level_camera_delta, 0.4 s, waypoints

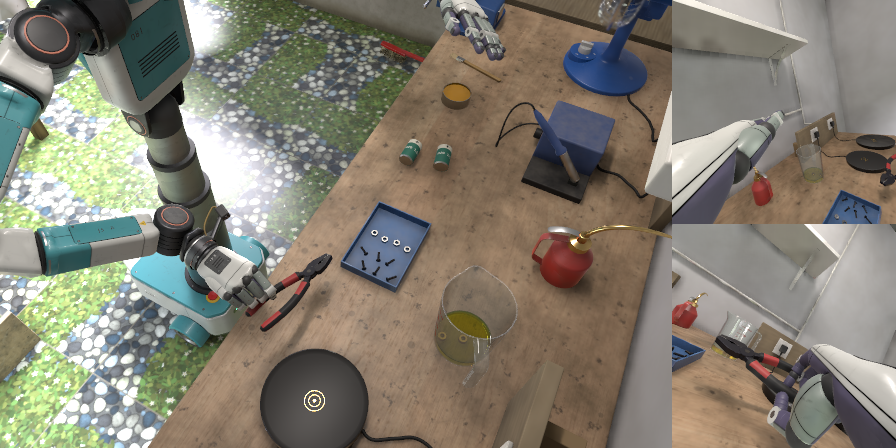R -108 849 432, 62 72 -31, 50 -68 -54, 0, tips 21 38 103, 19 61 105, 7 32 69, -8 29 64, -17 31 56. L 193 594 773, -25 76 -60, -48 44 76, 26, tips 55 -104 74, 26 -140 93, 4 -150 97, -18 -141 93, -39 -121 80. Camera 905, 1 82 58, 100 -1 0

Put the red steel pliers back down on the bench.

R495537504518497521501t502517490i503485490m500501500r500500499l501500500 L499500500500500500501t501501501i500500500m500499499r500500500l500501501
